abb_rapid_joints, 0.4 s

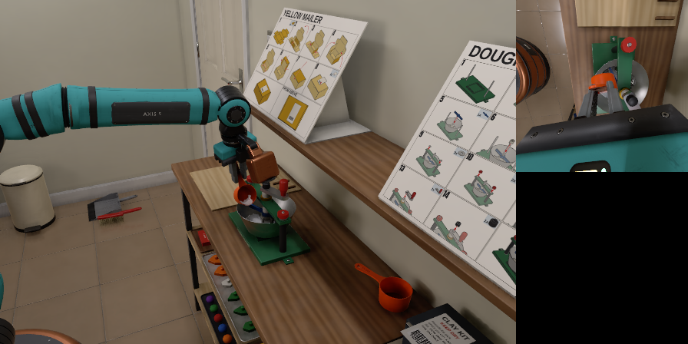R joints -6 10 88 11 76 75, 777 113 189, 10 19 -98, 94 30 15, 18. Base. Camera 557 -900 722, 23 86 -45, 96 -27 -2
MoveAbsJ [-5.8,9.8,87.7,10.6,75.8,75.4], vmax, fine, tool0;
g_MoveTo 18.1;
Set_base [0.0,0.0,0.0];

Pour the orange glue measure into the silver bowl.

MoveAbsJ [-17.7,9.7,90.2,-20.6,74.1,91.5], vmax, fine, tool0;
g_MoveTo 0.1;
